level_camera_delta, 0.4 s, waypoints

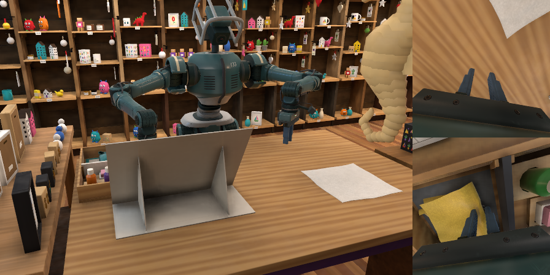R -215 526 1114, 0 100 1, -96 0 -29, 18. L 332 459 1279, -1 100 0, -55 0 -84, 31. Base. Camera 560, 0 33 94, 100 1 0

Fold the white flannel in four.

R494473498
